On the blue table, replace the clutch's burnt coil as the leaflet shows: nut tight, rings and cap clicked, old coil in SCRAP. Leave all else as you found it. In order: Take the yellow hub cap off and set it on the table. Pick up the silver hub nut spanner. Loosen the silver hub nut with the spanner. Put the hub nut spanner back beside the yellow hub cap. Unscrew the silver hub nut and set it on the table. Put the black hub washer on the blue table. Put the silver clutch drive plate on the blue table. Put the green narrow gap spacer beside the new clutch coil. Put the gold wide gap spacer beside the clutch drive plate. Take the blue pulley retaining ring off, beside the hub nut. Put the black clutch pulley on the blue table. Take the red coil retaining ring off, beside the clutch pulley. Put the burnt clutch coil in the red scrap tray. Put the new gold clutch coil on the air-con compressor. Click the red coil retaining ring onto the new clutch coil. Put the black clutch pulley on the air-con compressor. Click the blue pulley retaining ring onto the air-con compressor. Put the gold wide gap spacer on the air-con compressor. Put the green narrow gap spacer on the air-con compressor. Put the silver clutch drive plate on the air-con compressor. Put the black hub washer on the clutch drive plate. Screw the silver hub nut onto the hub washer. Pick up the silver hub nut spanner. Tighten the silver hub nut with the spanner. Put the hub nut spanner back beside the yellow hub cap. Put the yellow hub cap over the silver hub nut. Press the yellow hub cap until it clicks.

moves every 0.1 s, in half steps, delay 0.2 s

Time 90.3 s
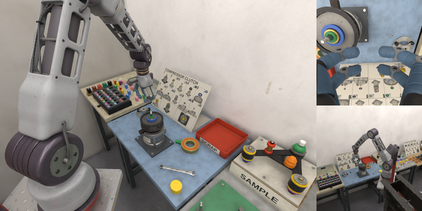C534 R478618439500600501438499578029t518477630i518523630m482523631r482477631e452490374

R511518433
R508534461
R504544480
R501546494
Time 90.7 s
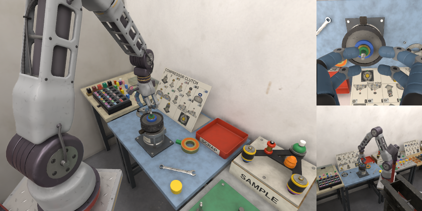C534 R481619420500600501438499578029t518477630i518523630m482523630r482477630e452485364

R500538498
R500532500
R500524502t500502500i500498500m500498500r500502500
R500514502t500506500i500494500m500494500r500506500
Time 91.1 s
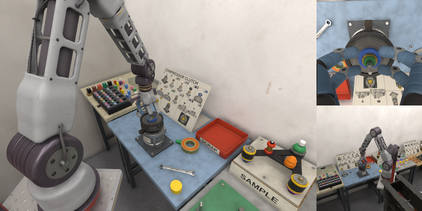C534 R482628417500600500438500578029t518477630i518523630m482523630r482477630e455488369

Rt500509500i500491500m500491500r500509500
R500500500t500501500i500498500m500499500r500501500
Rt500499499i500497498m500497498r500503498
Rt500499499i500498498m500496498r500504498
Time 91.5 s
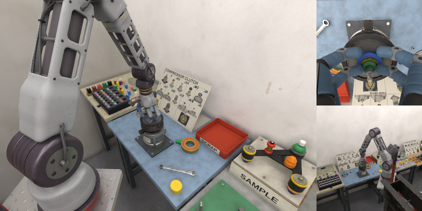C534 R482632418500600500438500578019t518483630i518518631m482518630r482482630e457489371

Rt500502499i500496498m500495498r500505498
Rt500503500i500496499m500494498r500506498
Rt500503499i500497499m500493497r500507497
Ri500497499m500492497r500508497
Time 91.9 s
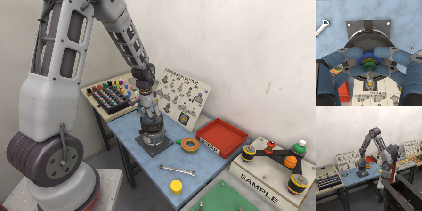C534 R482632418500600500438500578015t518483629i518515629m482518630r482482630e457489371

Rm500492496
Ri500498499
Rr500508496
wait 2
R500494500
R500482500
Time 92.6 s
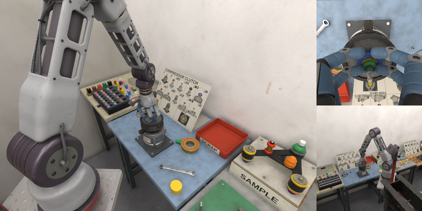C534 R482632418500600500438500578008t518486628i518510627m482518630r482482630e457489371

R500468500
R500458500
R505454497
R509452494
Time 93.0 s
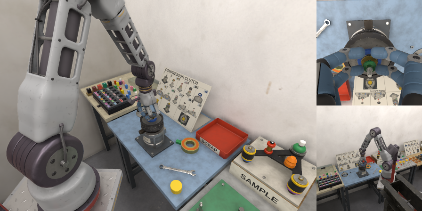C534 R482628418500600500438500578008t518486628i518510627m482518630r482482630e455488369

R526460483
R547476468
R570492455
R584504445
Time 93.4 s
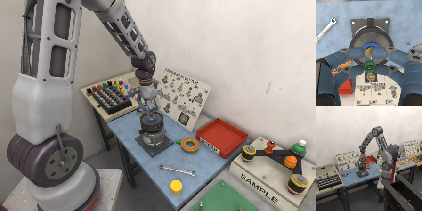C534 R484619416500600500438500578008t518486628i518510627m482518630r482482630e453484362

R586524444
R580546446
R566570456
R547590466
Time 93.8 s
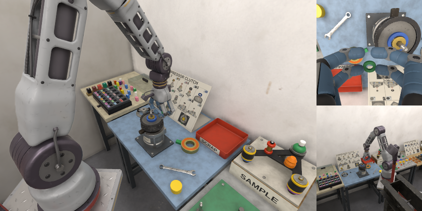C534 R500619405499600500438499578008t518486628i518510627m482518630r482482630e461484358

R531606476498500498500
R522610482
R517612485
R514612489
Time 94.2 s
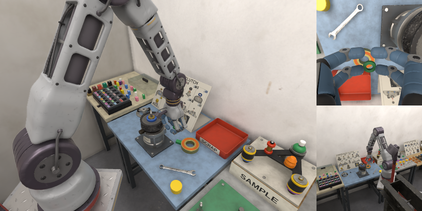C534 R511637398499600500438499578008t518486628i518510627m482518630r482482630e475493363

R510608492
R505600495
R504584499
R502564500
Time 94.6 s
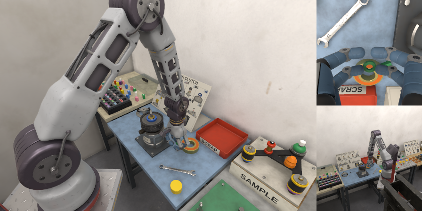C534 R514661395499600500438500578008t518486628i518510627m482518630r482482630e489509373

R500544500
R500528500
R500514500t500499500i500501501m500493497r500507497
Rt500496501i500506502m500498499r500502499
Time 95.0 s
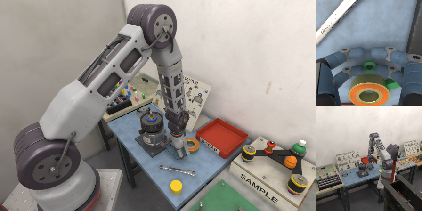C534 R514675395500600500438500578008t518486628i518510627m482518630r482482630e496520378

R500500500t500492502i500511503m500503500r500497500
Rt500492502i500511503m500504501r500495501
Rm500505501r500495501
hold
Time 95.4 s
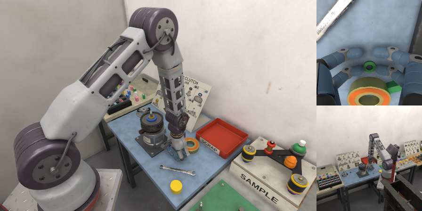C534 R514677395500600500438500578017t518482629i518515629m482518630r482482630e497522379

Rt500502500i500499500m500499500r500501500
R500494500t500499500i500502500m500502500r500498500
R500486500t500496500i500505500m500504500r500496500
R500474500
